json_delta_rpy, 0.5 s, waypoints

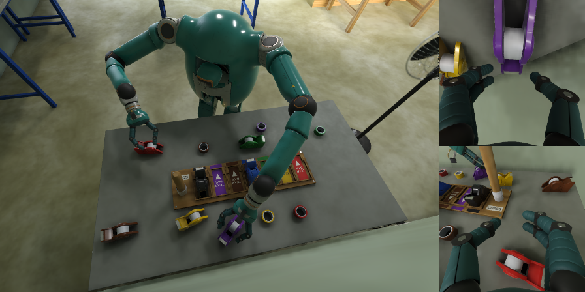R 533 -145 141, 62 60 -50, 70 -72 -1, 37, tips 0 -27 145, 12 26 147, -12 26 146. L 740 289 74, 63 -25 -73, 37 93 0, 62, tips 0 40 146, 12 -39 146, -12 -39 147. Base. Camera 852 262 879, -48 -14 -87, -32 95 3

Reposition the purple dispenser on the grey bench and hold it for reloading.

{"right": {"position": {"x": 0.1, "y": -0.1, "z": 0.2}, "thumb": {"thumb_x": 0.0, "thumb_y": 0.2, "thumb_z": 0.0}, "index": {"index_x": 0.0, "index_y": -0.1, "index_z": 0.1}, "middle": {"middle_x": 0.0, "middle_y": -0.4, "middle_z": 0.0}}, "left": {"position": {"x": 23.1, "y": -9.8, "z": -33.1}, "rotation": {"roll": 0.0, "pitch": 0.1, "yaw": 0.4}, "grip": 0.21, "thumb": {"thumb_x": 0.0, "thumb_y": -14.2, "thumb_z": 0.1}, "index": {"index_x": 0.0, "index_y": 14.0, "index_z": 0.1}, "middle": {"middle_x": 0.0, "middle_y": 14.0, "middle_z": 0.1}}, "base": {"forward": 0.0, "left": -0.1, "turn_left": 0.0}}
